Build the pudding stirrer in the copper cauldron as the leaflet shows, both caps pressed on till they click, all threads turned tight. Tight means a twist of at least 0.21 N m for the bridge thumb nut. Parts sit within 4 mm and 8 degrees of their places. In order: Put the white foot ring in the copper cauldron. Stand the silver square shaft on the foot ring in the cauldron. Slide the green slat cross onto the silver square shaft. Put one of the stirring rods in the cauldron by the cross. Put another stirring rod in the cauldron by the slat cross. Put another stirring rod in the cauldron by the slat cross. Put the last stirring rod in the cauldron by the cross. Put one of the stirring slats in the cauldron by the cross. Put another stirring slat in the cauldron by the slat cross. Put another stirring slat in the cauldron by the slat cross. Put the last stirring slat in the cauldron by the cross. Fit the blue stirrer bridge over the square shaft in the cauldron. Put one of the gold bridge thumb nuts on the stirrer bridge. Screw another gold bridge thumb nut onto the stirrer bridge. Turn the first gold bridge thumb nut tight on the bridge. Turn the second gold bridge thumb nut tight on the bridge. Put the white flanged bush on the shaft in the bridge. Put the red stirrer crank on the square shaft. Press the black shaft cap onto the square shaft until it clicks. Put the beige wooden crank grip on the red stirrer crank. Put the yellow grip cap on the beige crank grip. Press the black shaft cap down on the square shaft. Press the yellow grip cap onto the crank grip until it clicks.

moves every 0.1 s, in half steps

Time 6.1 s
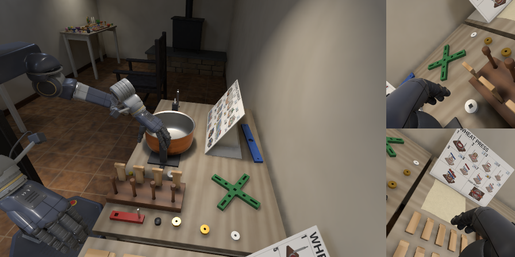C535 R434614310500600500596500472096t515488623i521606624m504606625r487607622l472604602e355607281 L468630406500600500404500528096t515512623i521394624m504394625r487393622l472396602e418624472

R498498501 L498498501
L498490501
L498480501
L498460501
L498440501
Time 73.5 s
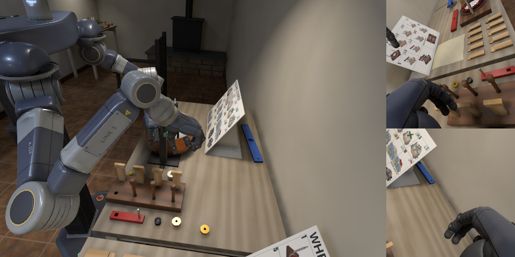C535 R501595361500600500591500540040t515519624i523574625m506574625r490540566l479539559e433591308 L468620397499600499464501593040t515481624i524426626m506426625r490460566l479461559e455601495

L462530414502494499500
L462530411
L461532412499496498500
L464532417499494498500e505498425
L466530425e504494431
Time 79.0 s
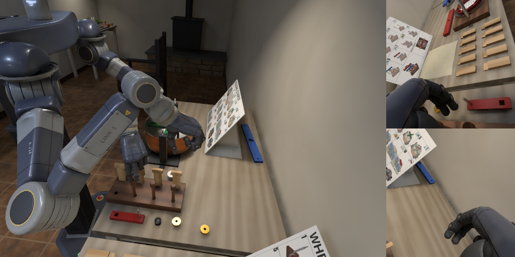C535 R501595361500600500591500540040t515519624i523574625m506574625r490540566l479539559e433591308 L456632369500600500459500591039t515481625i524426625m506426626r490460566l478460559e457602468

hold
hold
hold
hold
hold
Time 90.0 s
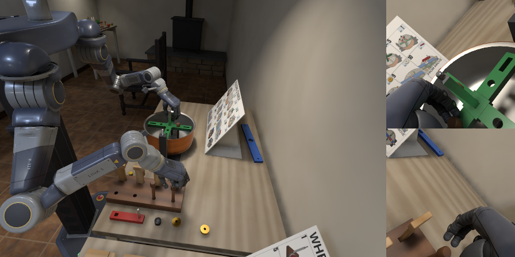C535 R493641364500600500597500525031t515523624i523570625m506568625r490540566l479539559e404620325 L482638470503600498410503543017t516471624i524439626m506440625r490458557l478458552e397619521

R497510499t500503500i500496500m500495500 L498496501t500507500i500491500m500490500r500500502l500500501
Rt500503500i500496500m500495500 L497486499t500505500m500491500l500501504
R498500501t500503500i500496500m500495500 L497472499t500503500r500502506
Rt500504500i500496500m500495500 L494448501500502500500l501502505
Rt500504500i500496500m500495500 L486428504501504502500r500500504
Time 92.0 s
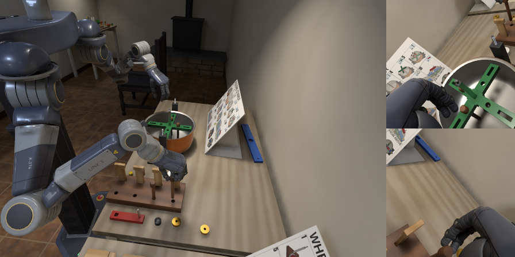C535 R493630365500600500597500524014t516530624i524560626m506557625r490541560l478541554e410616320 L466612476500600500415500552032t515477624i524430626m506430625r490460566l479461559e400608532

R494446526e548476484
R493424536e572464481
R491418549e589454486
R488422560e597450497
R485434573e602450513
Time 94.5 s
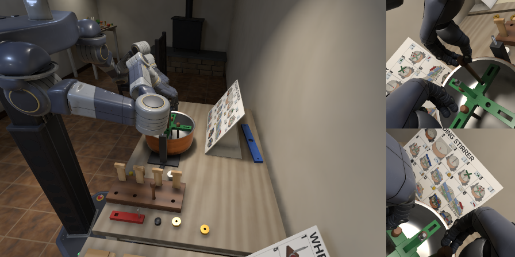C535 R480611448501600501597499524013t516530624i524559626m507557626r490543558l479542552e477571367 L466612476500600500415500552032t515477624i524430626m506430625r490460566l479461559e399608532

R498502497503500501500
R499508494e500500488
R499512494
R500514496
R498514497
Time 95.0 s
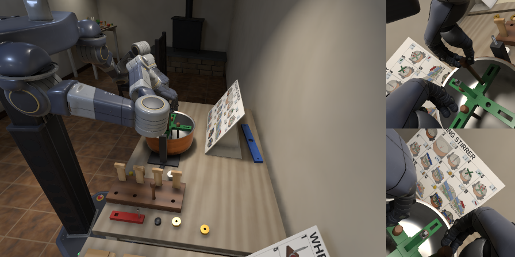C535 R480614448500600502597499524013t516530624i524559626m507557626r490543558l479542552e477572365 L466612476500600500415500552032t515477624i524430626m506430625r490460566l479461559e400608532

R498512497
hold
hold
hold
R497500499
R497502499
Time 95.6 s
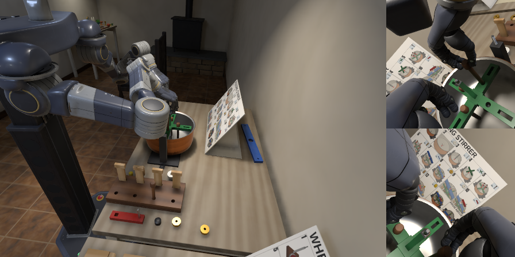C535 R480616448500600502597499524013t516530624i524559626m507557626r490543558l479542552e477573365 L466612476500600500415500552032t515477624i524430626m506430625r490460566l479461559e400608532

R499514498
R498530497
R498548497
R499562498e493528495
R497568499e493528495
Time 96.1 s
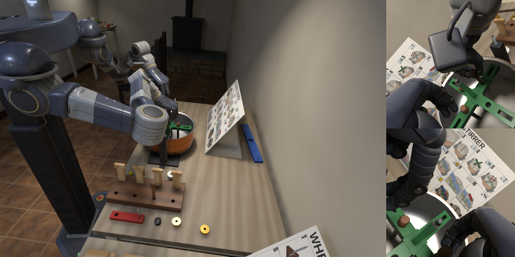C535 R480628448500600501597500524013t516530624i524559626m507557626r490543558l479542552e475578364 L466612476500600500415500552032t515477624i524430626m506430625r490460566l479461559e400608532

R496566498e493528495
R498550497
R499530498
R499514498
hold
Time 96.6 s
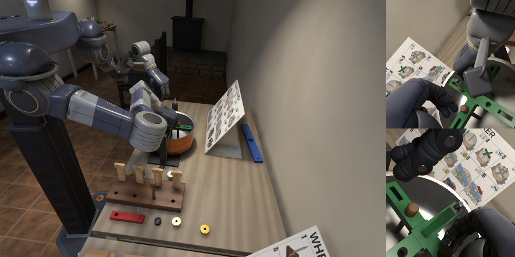C535 R480638448500600502597499524013t516530624i524559626m507557626r490543558l479542552e474583364 L466612476500600500415500552032t515477624i524430626m506430625r490460566l479461559e400608532

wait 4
R498498497
hold
hold
hold
R499498498t500504499i500498499m500498499
R499496498t499500500i500499500m500499500
Rt500499500i500502500m500502500
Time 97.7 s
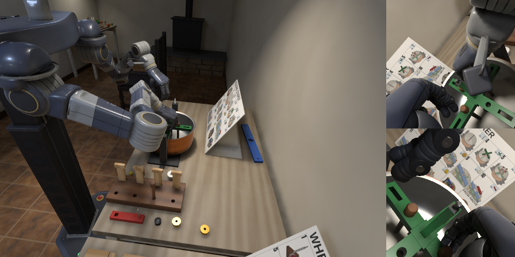C535 R480638448500600502597499524015t515529625i524559626m507557626r490543558l479542552e474583364 L466612477500600500415500552032t515477624i524430626m506430625r490460566l479461559e400608532

Rt500497500i500503500m500503500
Rt500496500i500505500m500504500
R496496498t500493500i500509500m500512500r500500502l500499502
R496484498t500491500i500513500m500515500l500500503
R499468494t500494500i500510500r500497504l500498505
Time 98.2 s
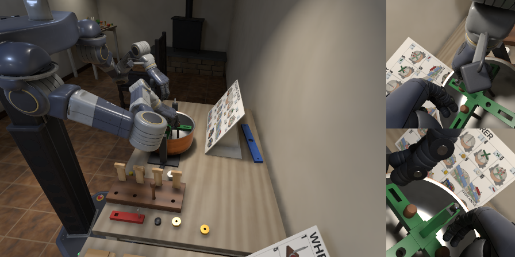C535 R480636447500600502597499524032t515522625i524569626m507569626r490542559l478541554e474583364 L466612477500600500415500552032t515477624i524430626m506430625r490460566l479461559e400608532

R498450473500494500500r500498504e505472469
R496436449500486500500r500500503l500500502e502462439
R495430431500480500500r500501503l500500502e494460413
R492436419500476500500r500500502e480464398
R490450411500476500500t500501500r500499503e465472384
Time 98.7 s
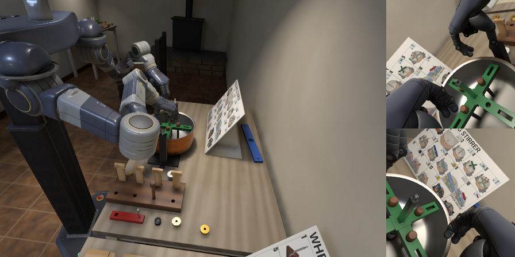C535 R479619431500600502592499540041t515519625i524575626m507575626r490541565l478540559e473574346 L466612476500600500415500552032t515477624i524430626m506430625r490460566l479461559e399608532

R491464404498476501500
R493484400498476501500l501499501
R492504398500476500500e401500372
R492518398500476500500e384500382
R492526398498478501500e373502400
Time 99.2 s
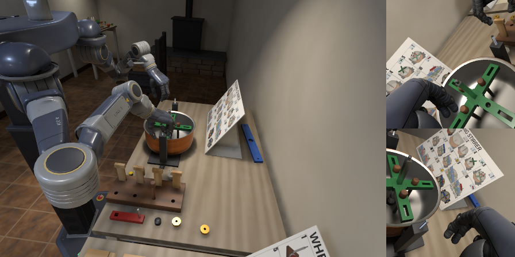C535 R477618404500600501580499560040t515519625i524575626m507575626r490540566l479539560e449572312 L466612476500600500415500552032t515477624i524430626m506430625r490460566l479461559e400608532

R492530398498478501500e366492416
R493530400500478500500
R493532400499476498500
R493532400499476498500
R493532405497478499500
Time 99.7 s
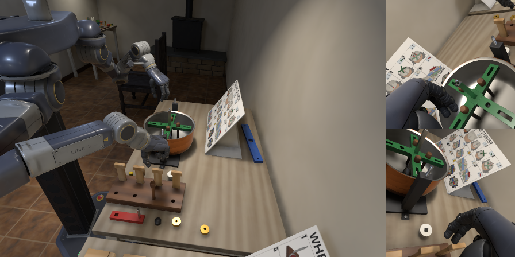C535 R475626379500600501567499574040t515519625i524575626m507575626r490540566l479539560e413568295 L466612476500600500415500552032t515477624i524430626m506430625r490460566l479461559e400608532

R492532414497480499500
R494532446500486500500
R497530479500492500500e487510501
R498518497e505502501
R498504501
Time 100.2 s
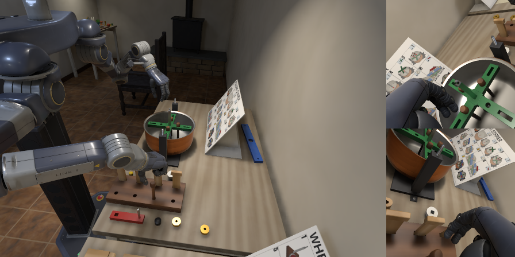C535 R474634366500600500559500581040t515519625i524575626m507575626r490540566l479539560e402570295 L466612476500600500415500552032t515477624i524430626m506430625r490460566l479461559e400608532

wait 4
R498500501
hold
hold
hold
R499516503t500505500i500494500m500494500
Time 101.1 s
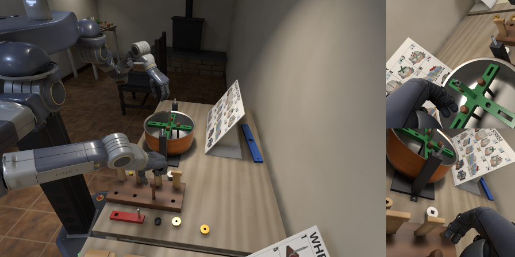C535 R474634366500600500559500581040t515519625i524575626m507575626r490540566l479539560e402570295 L466612476500600500415500552032t515477624i524430626m506430625r490460566l479461559e400608532

R499534503
R498536501t500505500i500494500m500494500
R498530501t500505500i500494500m500494500
R498522501t500504500i500494500m500494500
R497512499t500505500i500494500m500494500
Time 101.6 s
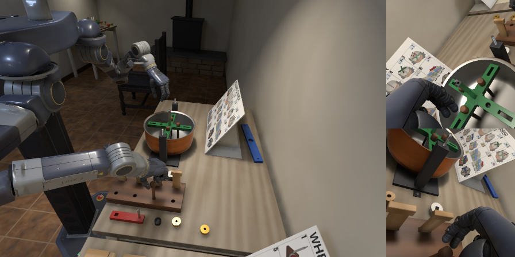C535 R474642367500600500559500581023t515527625i524565626m507565626r490540566l479539560e403575296 L466612476500600500415500552032t515477624i524430626m506430625r490460566l479461559e400608532

Rt500505500i500494500m500494500
Rt500505500i500494500m500494500
Rt500505500i500494500m500494500
Rt499500500i499493500m500499499
Rt500506498i499498499m499497498r500500499
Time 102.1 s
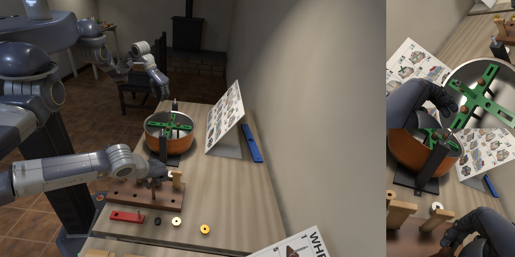C535 R474643367500600500559500581014t515529625i524558626m507559627r490540566l479539560e402576296 L466612476500600500415500552032t515477624i524430626m506430625r490460566l479461559e400608532

R498498501t500511497i499497498m499495497r500500497l500500498
R498490501t501510497i499499498m499496498l501500497
R498478501t501507498m500497499r500500497
R497462499m500496499r500500497l501500497
R497452499e502470496
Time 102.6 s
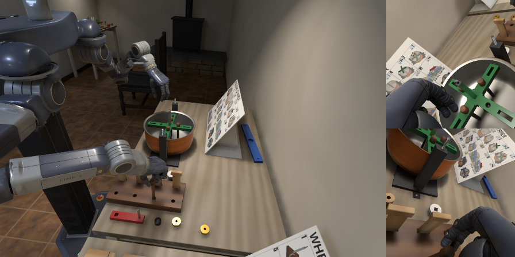C535 R474638367500600500559500581013t515531624i524559625m506559626r490540563l479539557e402573296 L466612476500600500415500552032t515477624i524430626m506430625r490460566l479461559e400608532

R498458501i500497499r500501498l500501498
R498472501r500501498
R498486501l500501499
Rt500507498i499497499m500496498r500501498l500501499
hold
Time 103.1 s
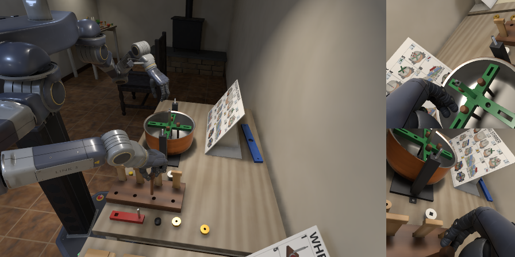C535 R474632367500600500559500581013t516531624i524558625m506559626r490541560l479540554e402569295 L466612476500600500415500552032t515477624i524430626m506430625r490460566l479461559e400608532

hold
R497486506500496500500l500500499 L507500508500496500500
R497468515500488500500t500508498i499496499 L519500517500494500500
R497444527499480498500 L536498530499490498500
R498424536499472498500r499501499e541468499 L552498542499484498500e515486510
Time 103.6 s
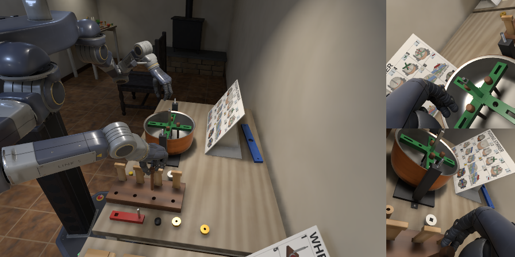C535 R474625370501600500552500586013t515531624i524558625m506559626r490541559l478540553e405567295 L471612480500600500412500548032t515477624i524430626m506430625r490460566l479461559e401607532

R495420547499466498500m500495498e555466503 L563500549500480500500e523480512
R495424559502466499500l500501499e567470508 L568500553500480500500e527482510
R494434570502466499500e580474514 L564500551500482500500e527484507
R492444578501466497500e592476523 L557498546500482500500e527486507
R492450586501466497500e598478534 L542498533501486497500e519490505
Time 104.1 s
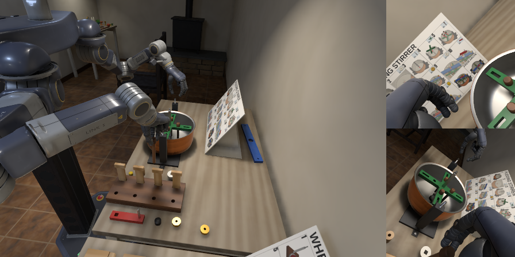C535 R473606387502600500521499598013t515531624i524558625m507559626r490542558l478541552e425558298 L489612493499600500405499531032t515477624i524430626m506430625r490460566l479461559e408602535

R492454590502466499500e602480545 L523498519501492497500
R492456590502466499500e601482555 L508500509
R490458591501464497500e597480564
R491464593501464497500e593482573
R491472593502466499500e585488580
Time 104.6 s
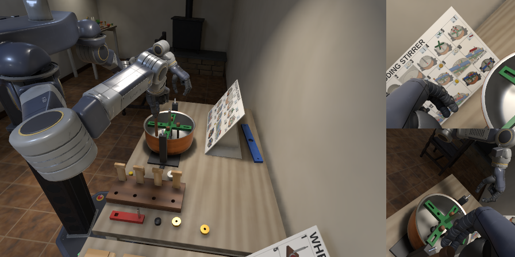C535 R472594413504600502488499599013t515531624i524558625m507559626r490542558l478541552e452552314 L492612496500600500404500528032t515477624i524430626m506430625r490460566l479461559e409602535

R493488592502466499500e578496587 L497498499
R493506592502466499500e571508591
R492524590503466498500e561522590
R491538588503466498500e553534596
R492544586503466498500e543534595
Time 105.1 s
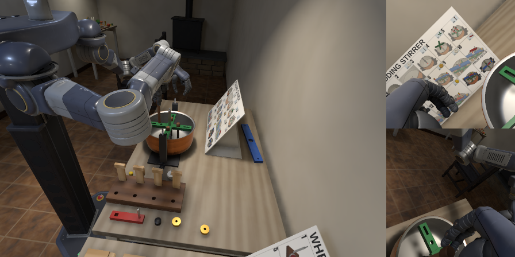C535 R471596436504600504459498591013t515531624i524558625m507559626r490542558l478541552e471555339 L492612496500600500404500528032t515477624i524430626m506430625r490460566l479461559e409602535

R493546585503466498500e535534597
R492546583501466497500e527532602
R493544576501470497500e516530592
R495534551502480499500
R495524524502490499500
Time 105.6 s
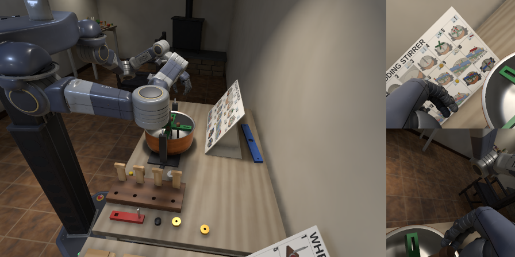C535 R470609460503600506432498574013t515531624i524558625m507559626r490542558l478541552e477563364 L492612496500600500404500528032t515477624i524430626m506430625r490460566l479461559e409602535

R496514505
hold
R498498497502500499500 L498498497
hold
hold
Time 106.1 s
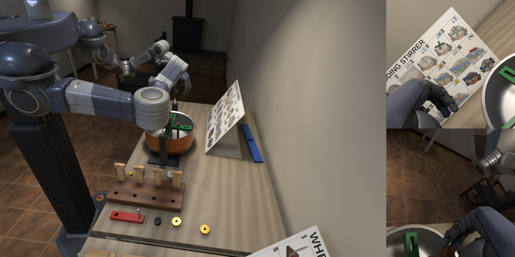C535 R469611461503600507431497573013t515531624i524558625m507559626r490542558l478541552e477565365 L492612496500600500404500528032t515477624i524430626m506430625r490460566l479461559e409602535

R498502497499500503500t499508498r500500499
R497506495498500504500
R498512497497500502500
R499516498
R498516497
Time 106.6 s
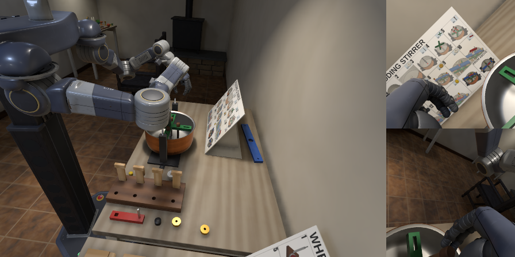C535 R469614460502600505431498573013t515531624i524558625m507559626r490542557l478541552e477566365 L492612496500600500404500528032t515477624i524430626m506430625r490460566l479461559e409602535

R498512497
R498506497
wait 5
R498500497
hold
hold
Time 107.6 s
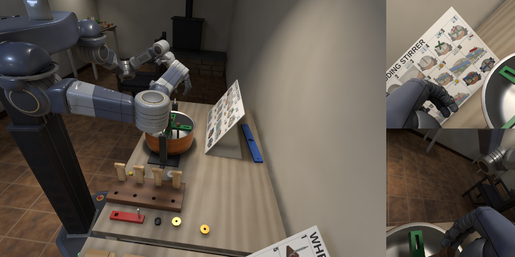C535 R469616460502600505431498573013t515531624i524558625m507559626r490542557l478541552e477567365 L492612496500600500404500528032t515477624i524430626m506430625r490460566l479461559e409602535

R498498497
hold
R498506497
R496520498e499510503
R497540499e498514501
R499556498
R498566497
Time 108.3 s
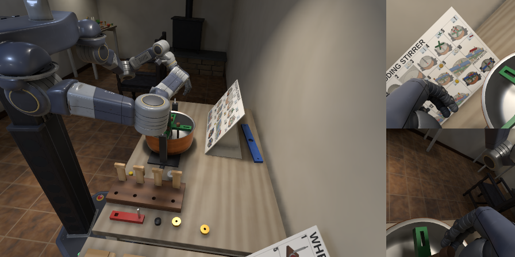C535 R469624460502600505431498573013t515531624i524558625m507559626r490542557l478541552e477571365 L492612496500600500404500528032t515477624i524430626m506430625r490460566l479461559e409602535

R498568497
R499558498e493532504
R497540499e496518505
R496522498t501508498i500497499e499508505
R498508497
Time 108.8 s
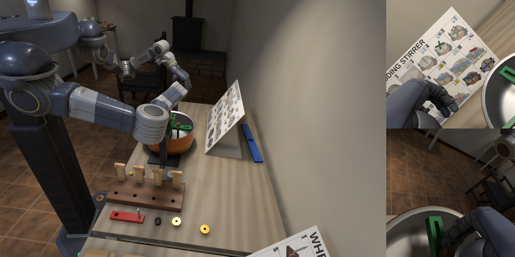C535 R469638460502600505431498573013t515531624i524558625m507559626r490542557l478541552e475578366 L492612496500600500404500528032t515477624i524430626m506430625r490460566l479461559e409602535

hold
hold
Rt501506499m500496499
R499496498t500502500i500499500m500499500
Rt500499500i500501500m500501500
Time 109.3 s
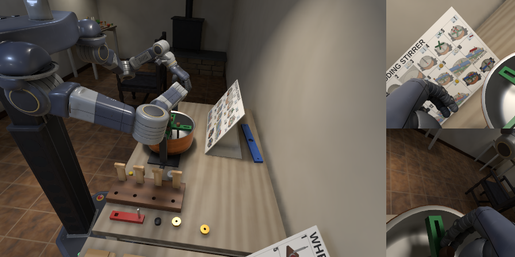C535 R469638460502600505431498573014t515530625i524558625m507559626r490542557l478541552e475578366 L492612496500600500404500528032t515477624i524430626m506430625r490460566l479461559e409602535

Rt500498500i500502500m500502500
Rt500497500i500504500m500503500
R497496499t500496500i500505500m500504500
R497484499t500493500i500511500m500510499r500499504l500500502
R496466493500502500500t500496500m500508499l501498505
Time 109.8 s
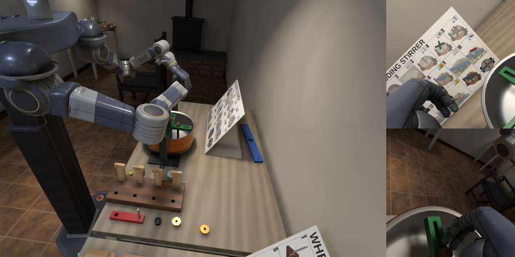C535 R469637460502600505431498573022t515526625i524563626m507564626r490542557l478541552e476578366 L492612496500600500404500528032t515477624i524430626m506430625r490460566l479461559e409602535

R496448472500510500500
R491440448500520500500r500500502l500500503e499464431
R487452422498530501500i499500500r500500502l500500502e490464402
R483470403498534501500r500500502l500499502e476472391
R482486397498534501500r500500502l501499502e463480383
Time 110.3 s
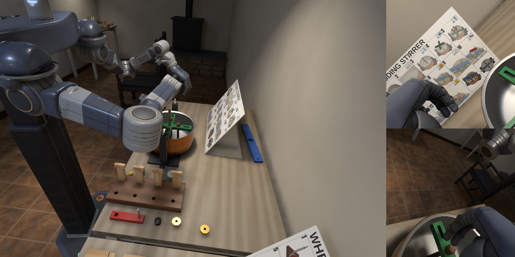C535 R467625447502600504445498584033t515523625i524571625m507571625r490541562l478540557e473569345 L492612496500600500404500528032t515477624i524430626m506430625r490460566l479461559e409602535

R481496395498534504500r500500502e450484386
R481504395498532504500r500500502e438486388
R482510397498532501500l500500501e426492395
R482512397498532501500r500499501e415494404
R482514397498532501500r500499501e401494409
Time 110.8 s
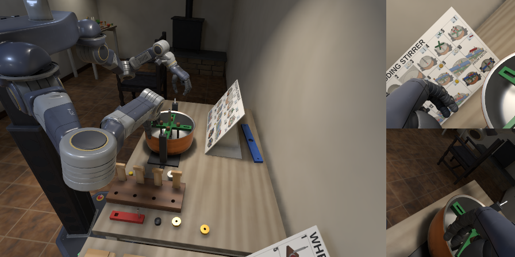C535 R462626416502600502478498597033t515523625i523570625m507571625r490541565l478539560e454566315 L492612496500600500404500528032t515477624i524430626m506430625r490460566l479461559e409602535

R484516396498532501500e390490418
R485516398498532504500e382492427
R484516401498532504500e373498440
R485518410498530501500e378494457
R489524441498518501500
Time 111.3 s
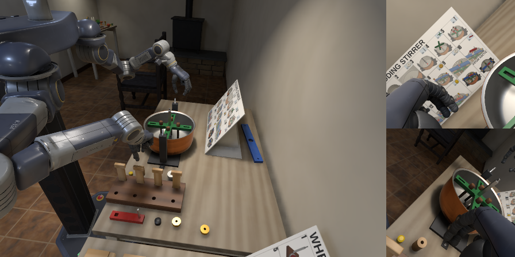C535 R458630388500600501508499600033t515523625i523570625m507571625r490540566l478539560e420565296 L492612496500600500404500528032t515477624i524430626m506430625r490460566l479461559e409602535

R495526475498508501500
R501518495
R502506499
hold
hold
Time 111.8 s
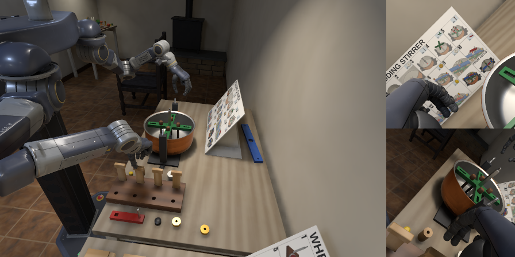C535 R458634385500600500512500599033t515523625i523570625m507571625r490540566l478539560e416566296 L492612496500600500404500528032t515477624i524430626m506430625r490460566l479461559e409602535

hold
hold
R498500501
R499500503
hold
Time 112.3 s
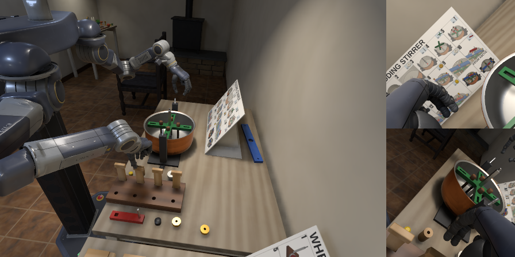C535 R457634385500600500512500599033t515523625i523570625m507571625r490540566l478539560e416566296 L492612496500600500404500528032t515477624i524430626m506430625r490460566l479461559e409602535

hold
hold
R497516499t500506500i500495500m500495500
R500532500500502500500
R500536500t500506500i500495500m500495500
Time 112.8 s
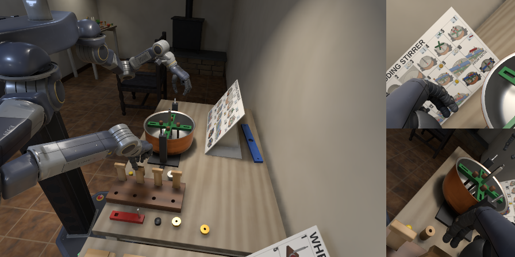C535 R458639385500600500512500599024t515528625i523566626m507566625r490540566l478539560e417568296 L492612496500600500404500528032t515477624i524430626m506430625r490460566l479461559e409602535

R500532500t500505500i500494500m500495500
R497522499t500505500i500495500m500495500
R497510499t500505500i500494500m500495500
Rt500505500i500494500m500495500
Rt500506500i500494500m500495500
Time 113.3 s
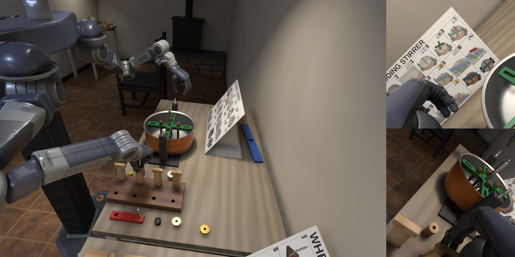C535 R458643385500600500512500599010t515534625i524558626m507559626r490540566l478539560e417571297 L492612496500600500404500528032t515477624i524430626m506430625r490460566l479461559e409602535

R498500501t500501500i500498500m500495500
Rt500505498i500498499m499499499
Rt501510496i499496498m499498498r500500498l501500498
R497498499t501514496i499495498m499497498r500500497
R497490499t501512497i499494498m500495498l501500497
